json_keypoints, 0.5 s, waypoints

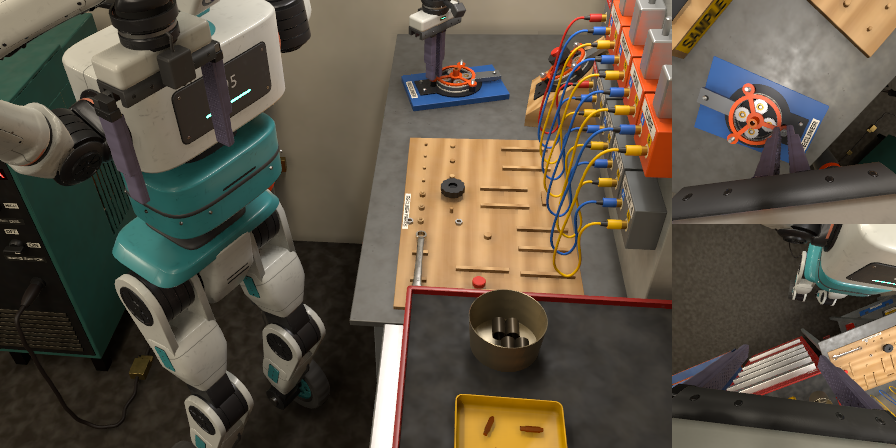R 330 -230 450, 0 0 -100, 0 100 0, 128. L 97 689 58, 0 0 -100, -21 -98 0, 12. Base. Camera 944 -629 954, -51 55 -66, 77 63 -7
{"right": {"points": [330.0, -230.1, 569.8, 329.9, -304.2, 449.9, 329.9, -156.2, 449.8]}, "left": {"points": [97.7, 688.7, 178.2, 93.9, 673.1, 58.2, 100.6, 704.5, 58.2]}, "base": [0.0, 0.0, 0.000]}

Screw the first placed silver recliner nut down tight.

{"right": {"points": [329.1, -230.4, 570.0, 329.2, -304.6, 450.1, 329.2, -156.6, 449.9]}, "left": {"points": [97.2, 688.4, 179.0, 87.6, 686.6, 59.0, 107.1, 691.1, 59.0]}, "base": [-0.3, 0.0, 0.001]}
